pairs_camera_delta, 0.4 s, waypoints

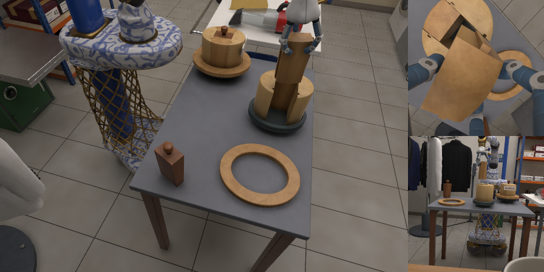R 281 -267 772, 14 65 75, -7 76 -64, 54, tips 0 -48 147, 24 16 145, -25 15 145. Base. Camera 1540, 3 -64 -77

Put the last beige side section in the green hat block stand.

position x=-2 y=+29 z=+2 rotation rx=+0.8 ry=+7.6 rz=+7.3 grip=-15 thumb thumb_x=+0 thumb_y=+29 thumb_z=-8 index index_x=-3 index_y=-18 index_z=-5 middle middle_x=+2 middle_y=-17 middle_z=-5 | base forward=+0 left=+0 turn_left=+0.0
